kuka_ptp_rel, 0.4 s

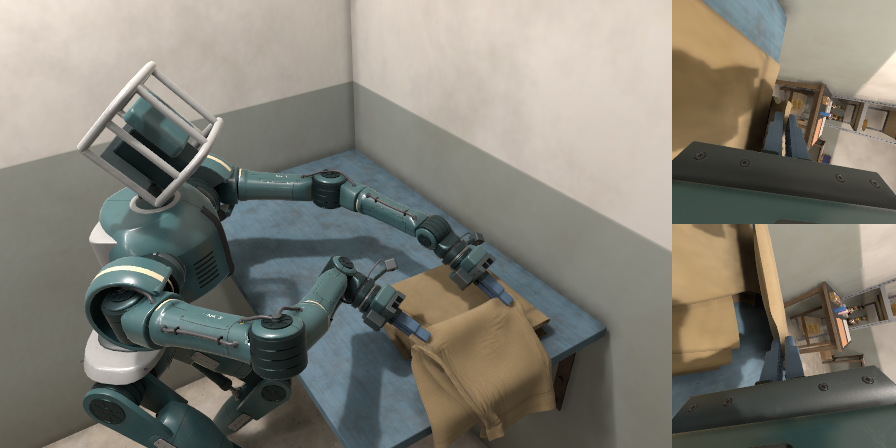R joints 99 25 -109 107 -147 95 38, 573 -135 100, 82 -36 -45, 28 -43 86, 5. L joints 85 8 -86 48 76 -29 -93, 751 -23 99, 71 -50 -50, 28 -44 85, 6. Torso joints 264. Base. Camera 510 -949 917, -10 83 -56, 100 8 -5

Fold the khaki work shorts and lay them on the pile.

R: PTP_REL {A1 -0.03, A2 -0.04, A3 -0.01, A4 -0.10, A5 0.01, A6 -0.05, A7 -0.03}
R: GRIP(0.0)
L: PTP_REL {A1 -0.05, A2 -0.07, A3 0.05, A4 -0.18, A5 0.15, A6 0.01, A7 -0.23}
L: GRIP(0.1)
SET_base({forward -9.2, left 14.5, turn_left 0.00})
